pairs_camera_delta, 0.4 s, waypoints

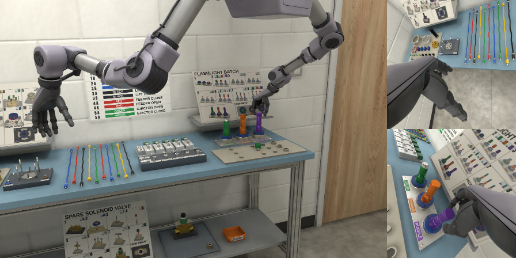R 356 -85 1674, 3 96 29, -84 -13 53, 22, tips 15 21 124, 23 72 125, 5 43 74, -11 40 66, -27 38 59. L -423 -4 1002, 35 93 7, 76 -24 -60, 96, tips 15 12 123, 26 -105 124, 5 -106 125, -16 -106 122, -40 -102 103. Base. Camera 1402, -3 -96 -28

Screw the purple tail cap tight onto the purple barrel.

R: position x=-3 y=-2 z=+1 rotation rx=-1.5 ry=-29.9 rz=-8.6 grip=+1 thumb thumb_x=+0 thumb_y=+0 thumb_z=+0 index index_x=+0 index_y=+0 index_z=+0 middle middle_x=+0 middle_y=+0 middle_z=+0 ring ring_x=+0 ring_y=+0 ring_z=+0 little little_x=+0 little_y=+0 little_z=-1 | L: position x=+0 y=+0 z=+0 | base forward=+0 left=+0 turn_left=+0.0
